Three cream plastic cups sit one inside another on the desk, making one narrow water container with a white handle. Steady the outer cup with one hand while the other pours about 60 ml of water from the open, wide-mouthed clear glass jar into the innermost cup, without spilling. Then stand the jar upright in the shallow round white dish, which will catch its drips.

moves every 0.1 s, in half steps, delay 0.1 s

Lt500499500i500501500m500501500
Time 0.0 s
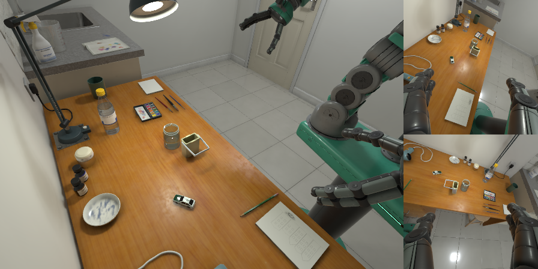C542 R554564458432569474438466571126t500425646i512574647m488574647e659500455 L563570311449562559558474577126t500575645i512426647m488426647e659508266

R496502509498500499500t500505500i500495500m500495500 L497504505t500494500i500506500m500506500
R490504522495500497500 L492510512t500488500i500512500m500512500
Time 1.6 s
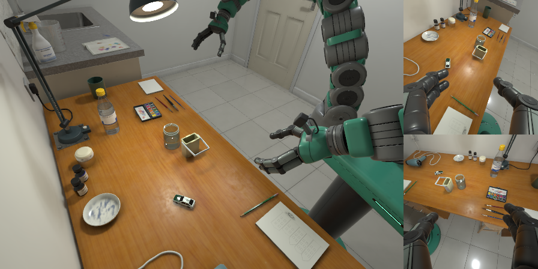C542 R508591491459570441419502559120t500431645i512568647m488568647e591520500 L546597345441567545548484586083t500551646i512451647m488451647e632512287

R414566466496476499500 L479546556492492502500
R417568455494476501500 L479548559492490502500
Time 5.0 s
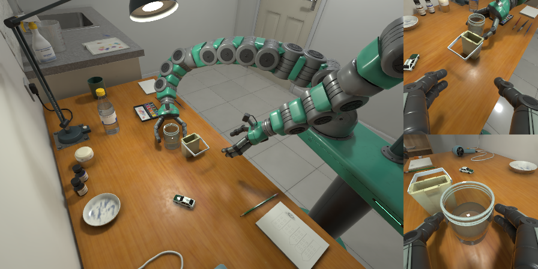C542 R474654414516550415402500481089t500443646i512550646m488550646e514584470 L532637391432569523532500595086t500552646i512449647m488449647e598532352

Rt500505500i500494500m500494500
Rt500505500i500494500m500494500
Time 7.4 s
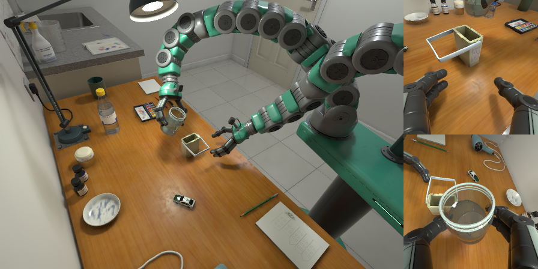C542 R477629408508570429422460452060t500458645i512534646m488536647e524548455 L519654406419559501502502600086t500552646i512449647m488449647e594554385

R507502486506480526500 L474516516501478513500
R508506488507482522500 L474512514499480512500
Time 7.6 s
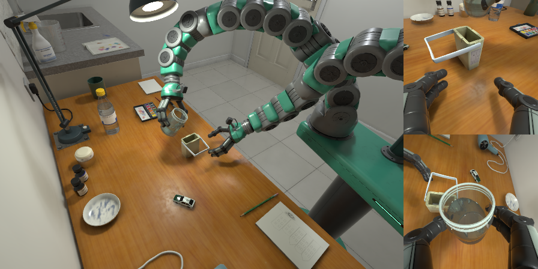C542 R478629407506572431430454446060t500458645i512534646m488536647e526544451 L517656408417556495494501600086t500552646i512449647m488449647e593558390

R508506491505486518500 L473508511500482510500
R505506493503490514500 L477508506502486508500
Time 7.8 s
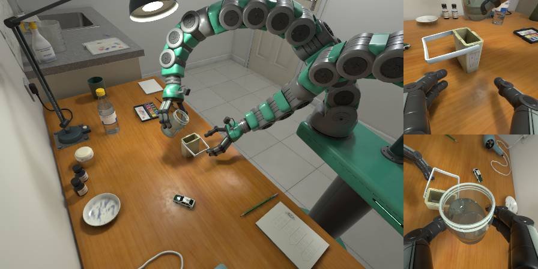C542 R479630405504574433439449440060t500458645i512534646m488536647e528541447 L513657409416553487486501599086t500552646i512449647m488449647e593564397

R502506497503492509500 L479502505500490507500
R502504497501494506500 L483500503499494504500
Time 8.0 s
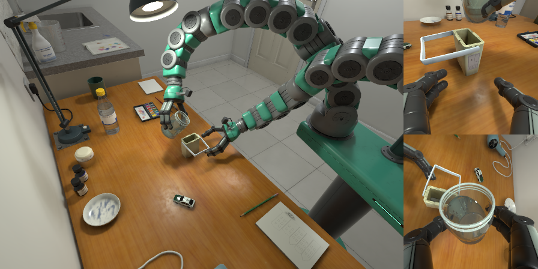C542 R479630405503575434442447438060t500458645i512534646m488536647e528541447 L511657409415551485483500598086t500552646i512449647m488449647e593566398

R501502498501498503500 L493502503
hold
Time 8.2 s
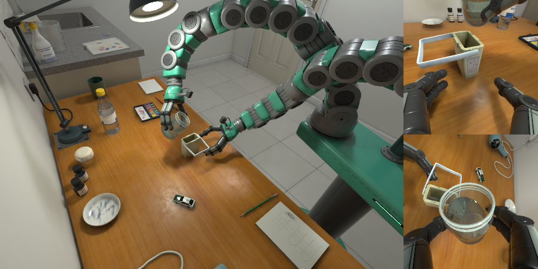C542 R480631405503575434444447437060t500458645i512534646m488536647e528541446 L510657410415550483481500598086t500552646i512449647m488449647e593567400

hold
hold
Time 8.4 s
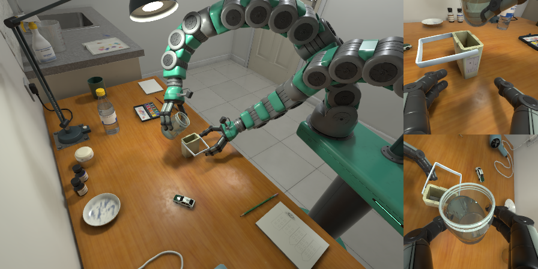C542 R479631405503575434444447437060t500458645i512534646m488536647e528541446 L510657410415550483481500598086t500552646i512449647m488449647e593568400

hold
hold
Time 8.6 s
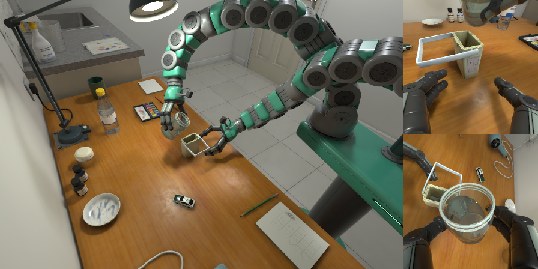C542 R480631405503575434444447437060t500458645i512534646m488536647e528541446 L510657410415550483481500598086t500552646i512449647m488449647e593568400

hold
hold
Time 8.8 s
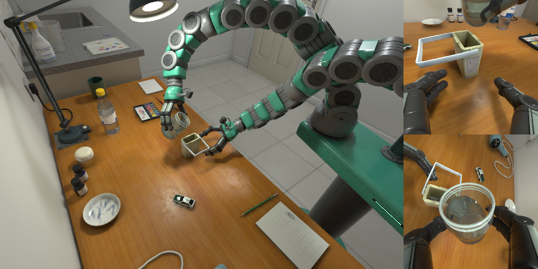C542 R480631405503575434444447437060t500458645i512534646m488536647e528541446 L510657410415550483481500598086t500552646i512449647m488449647e593568400

hold
hold
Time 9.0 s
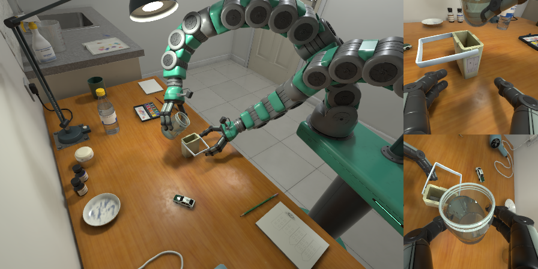C542 R480631405503575434444447437060t500458645i512534646m488536647e528541446 L510657410415550483481500598086t500552646i512449647m488449647e593568400

R501498498 L489502498500494500500t500496500i500503500m500503500
R501498498501500503500 L481504496501488503500t500490500i500508500m500508500
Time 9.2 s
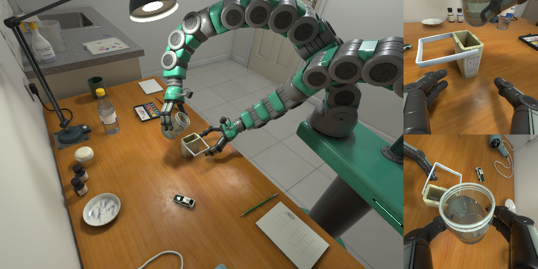C542 R480631405503575434444447437060t500458645i512534646m488536647e528541446 L510657410415550483481500598085t500552646i512449647m488449647e593568400

R501498498501498503500 L473504494498482506500t500488500i500511500m500511500
R501500498501498503500 L470504491498476506500i500511500m500511500
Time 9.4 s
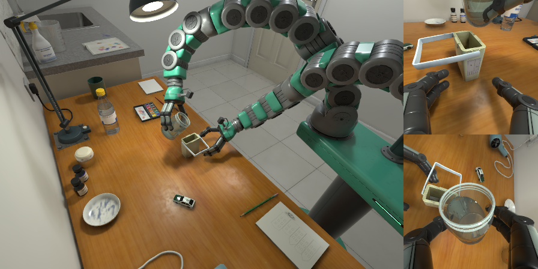C542 R480631404502575434444446437060t500458645i512534646m488536647e529541446 L507658409416549479475500597074t500546646i512454647m488454647e592569402

R501500496502498504500 L470504491498476506500t500495500i500512500m500512500
R501500496502498504500 L472502491498482506500t500496500i500512500m500512500
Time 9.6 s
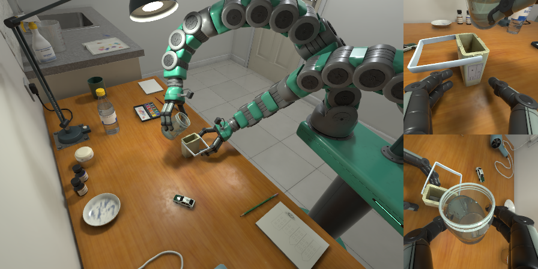C542 R480631404502575434445446436060t500458645i512534646m488536647e529541446 L504658408417548471467500594062t500540646i512461647m488461647e592573405

R499500497502498504500 L480500491498490506500t500491500i500512500m500512500
R499500497502498504500 L486498495t500488500i500507500m500507500
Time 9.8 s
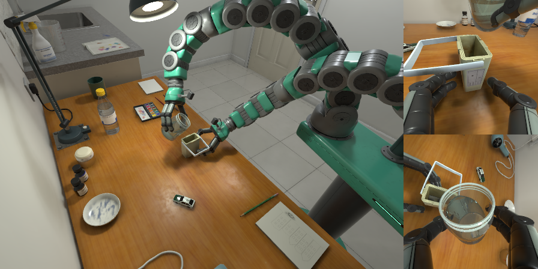C542 R480631404501576435446446435060t500458645i512534646m488536647e529540445 L501659407418546466462500592053t500538646i512468647m488468647e591577408

R499502497503498507500 L492500497t500488500i500506500m500506500
L497500498t500497499i500504499m500504499
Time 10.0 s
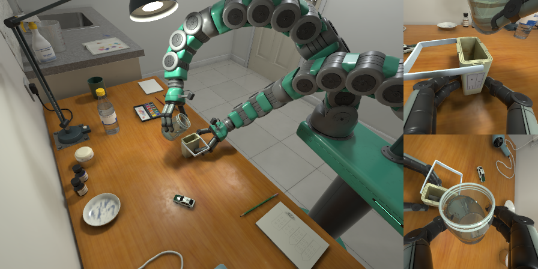C542 R480632403501576435448445435060t500458645i512534646m488536647e529540444 L500659407418545465461500592040t500530646i512473647m488473647e591578408

R500502500502498504500 Lt500491497i500511497m500511497
R500502500502496504500 Lt500484494i500517495m500515495
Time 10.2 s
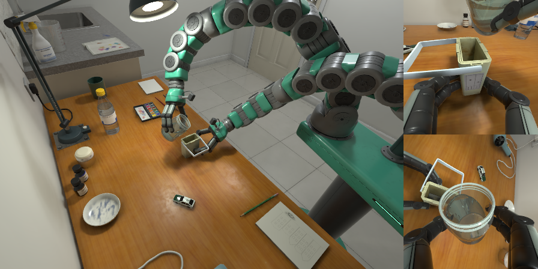C542 R480632403500577436449445434060t500458645i512534646m488536647e530540443 L500659406418545465461500592035t500528645i512475647m488477646e590578408

R500502500 Lt500483494
R500502500501498503500 Lm500512497
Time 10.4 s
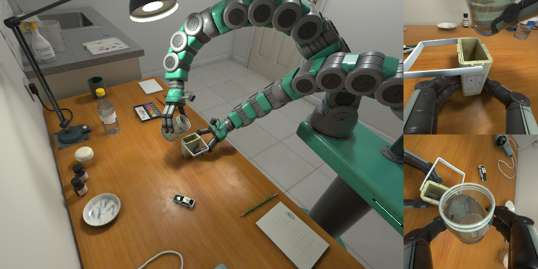C542 R480633403499577436451445433060t500458645i512534646m488536647e530540443 L500659406418545465461500592033t500527645i512476646m488478646e590578408

Lt500484495
R500500500
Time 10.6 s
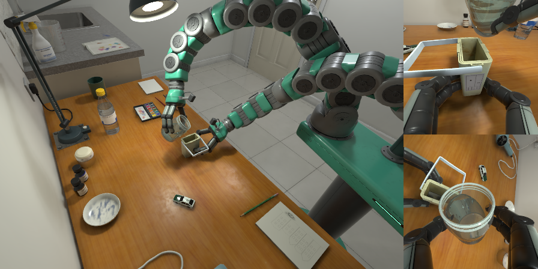C542 R480633403499577437451444433060t500458645i512534646m488536647e530540443 L500659406418545465461500592033t500527645i512476646m488478646e590578408

hold
hold
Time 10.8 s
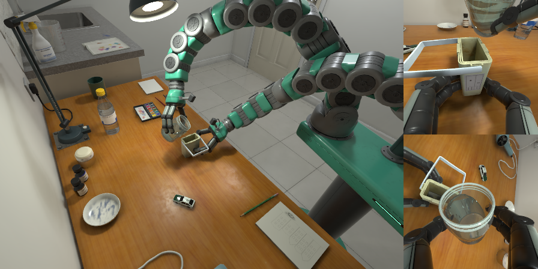C542 R480633403499577437451444433060t500458645i512534646m488536647e530540443 L500659406418545465461500592033t500527645i512476646m488478646e590578408

hold
Lt500485496i500514496
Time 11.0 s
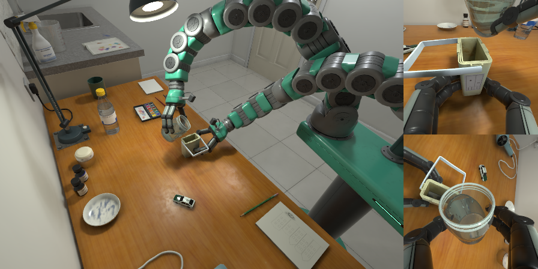C542 R480633403499577437451444433060t500458645i512534646m488536647e530540443 L500659406418545465461500592033t500527645i512476646m488478646e590578408

hold
hold
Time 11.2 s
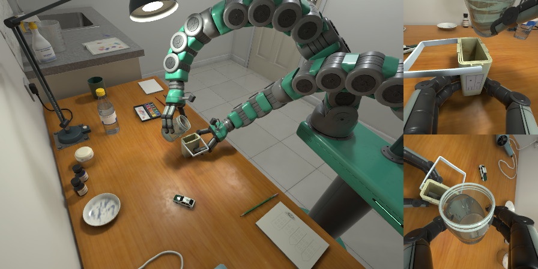C542 R480633403499577437451444433060t500458645i512534646m488536647e530540443 L500659406418545465461500592033t500527645i512476646m488478646e590578408

hold
Lt500486496m500511497
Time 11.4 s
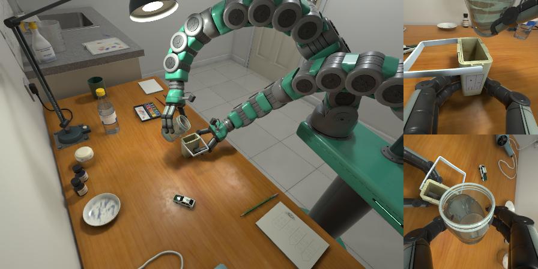C542 R480633403499577437451444433060t500458645i512534646m488536647e530540443 L500659406418545465461500592033t500527645i512476646m488478646e590578408

Li500513497
hold
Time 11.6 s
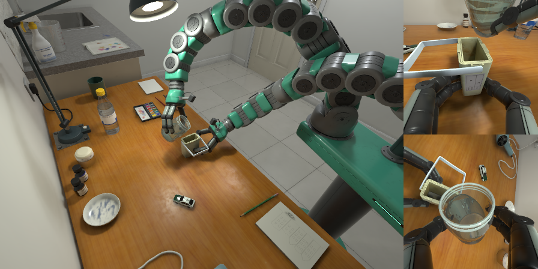C542 R480633403499577437451444433060t500458645i512534646m488536647e530540443 L500659406418545465461500592033t500527645i512476647m488478646e590578408

Lt500487496m500510497
hold
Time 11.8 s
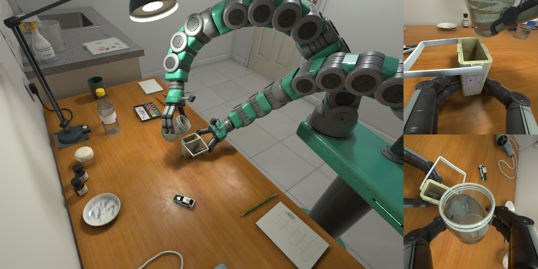C542 R480633403499577437451444433060t500458645i512534646m488536647e530540443 L500659406418545465461500592033t500527645i512476647m488478646e590578408

Li500512496
R500500500501500503500
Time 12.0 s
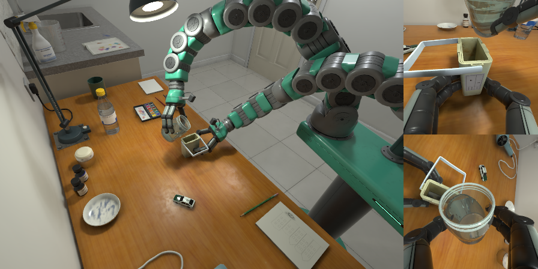C542 R480633403499577437451444433060t500458645i512534646m488536647e530540443 L500659406418545465461500592033t500527645i512476647m488478646e590578408

R501506498502498508500 Lt500488497
R502512497499494516500 Lm500509497
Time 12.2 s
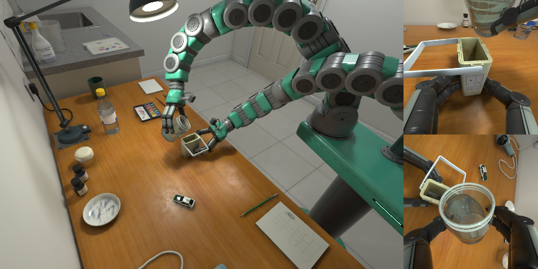C542 R480633403498577437452444433060t500458645i512534646m488536647e530540443 L500659406418545465461500592033t500527645i512476647m488478646e590578408

R502516494498488521500
R501516491497482525500e503510495
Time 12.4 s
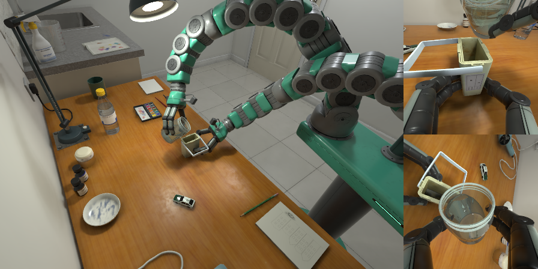C542 R480635403495577436458440432060t500458645i512534646m488536647e531540442 L500659406418545465461500592033t500527645i512476647m488478646e590578408

R501508488496478527500e503508495
R504500491495478525500e505502503
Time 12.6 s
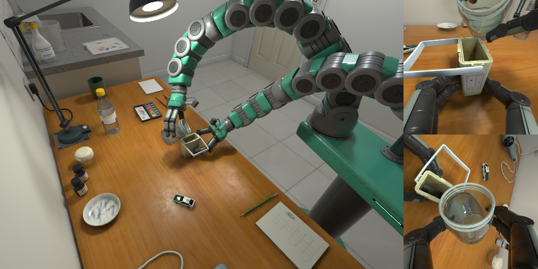C542 R480637401492575434471435429060t500458645i512534646m488536647e531541442 L500659406418545465461500592033t500528645i512476647m488478646e590578408

R504494491495480521500
R505494493496484517500
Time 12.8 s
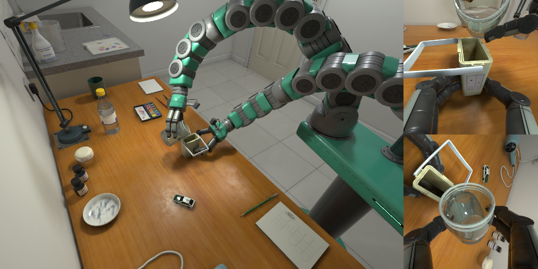C542 R480636400491573432482432429060t500458645i512534646m488536647e532541443 L500659406418545465461500592033t500528645i512476647m488478646e590578408

R503496495498492511500
R504498498498496506500
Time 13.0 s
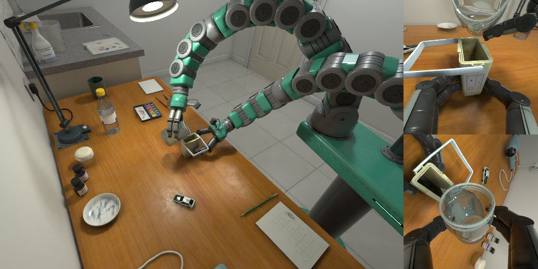C542 R481636399490572431488431429060t500458645i512534646m488536647e532541443 L500659406418545465461500592033t500528645i512476647m488478646e590578408

R502500501499500504500
hold
